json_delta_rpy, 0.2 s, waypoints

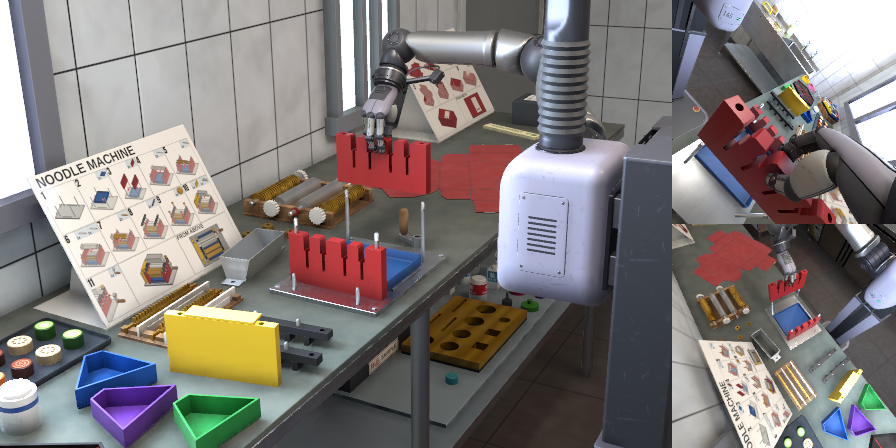R 481 -280 237, 0 0 -100, 1 100 0, 14, tips 13 27 104, 20 54 105, 5 53 105, -9 36 47. Base. Camera -312 1232 714, 48 -80 -35, -86 -50 -3

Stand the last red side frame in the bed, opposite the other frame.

{"arm": {"position": {"x": -1.7, "y": -0.2, "z": -9.0}, "rotation": {"roll": -0.3, "pitch": -0.1, "yaw": 0.9}, "grip": 0.00, "thumb": {"thumb_x": 2.6, "thumb_y": 26.3, "thumb_z": -11.5}, "index": {"index_x": -2.0, "index_y": -13.0, "index_z": -5.0}, "middle": {"middle_x": -0.6, "middle_y": -13.7, "middle_z": -6.6}, "ring": {"ring_x": 0.0, "ring_y": 0.1, "ring_z": 0.0}}, "base": {"forward": 0.0, "left": -0.1, "turn_left": 0.0}}
